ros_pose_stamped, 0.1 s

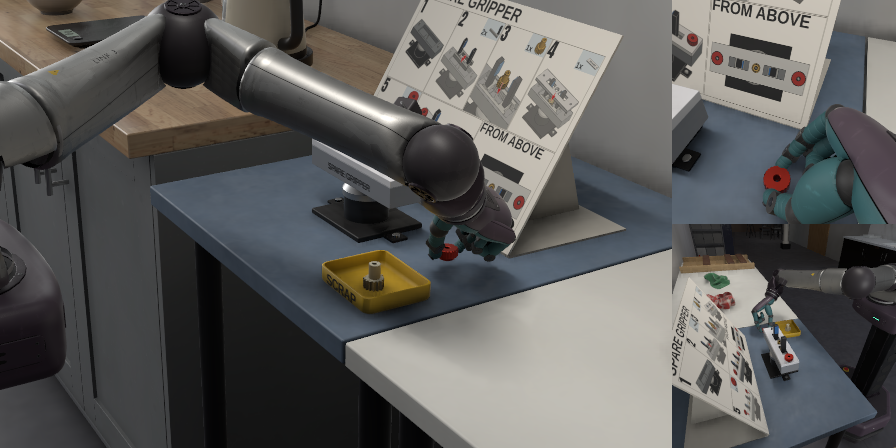R 629 -39 32, 0 54 -84, 100 1 0, 11, tips 15 28 124, 15 63 126, 7 45 63, -10 42 57, -22 41 51. Base. Camera -121 -1021 577, 47 79 -39, 86 -51 1
pose: {position: {x: 0.6286, y: -0.0388, z: 0.0323}, orientation: {x: -0.677, y: -0.680, z: -0.199, w: 0.202}}
gripper: {position: 0.0109}
thumb: {thumb_x: 0.0151, thumb_y: 0.0280, thumb_z: 0.1245}
index: {index_x: 0.0152, index_y: 0.0627, index_z: 0.1256}
middle: {middle_x: 0.0068, middle_y: 0.0451, middle_z: 0.0627}
ring: {ring_x: -0.0104, ring_y: 0.0419, ring_z: 0.0566}
little: {little_x: -0.0216, little_y: 0.0410, little_z: 0.0513}
base: {forward: 0.0000, left: 0.0000, turn_left: 0.000}

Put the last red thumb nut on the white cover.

pose: {position: {x: 0.6284, y: -0.0314, z: 0.0578}, orientation: {x: -0.668, y: -0.688, z: -0.196, w: 0.204}}
gripper: {position: 0.0000}
thumb: {thumb_x: 0.0162, thumb_y: 0.0431, thumb_z: 0.1205}
index: {index_x: 0.0172, index_y: 0.0485, index_z: 0.1214}
middle: {middle_x: 0.0068, middle_y: 0.0451, middle_z: 0.0624}
ring: {ring_x: -0.0107, ring_y: 0.0422, ring_z: 0.0564}
little: {little_x: -0.0216, little_y: 0.0420, little_z: 0.0513}
base: {forward: 0.0000, left: 0.0001, turn_left: 0.000}
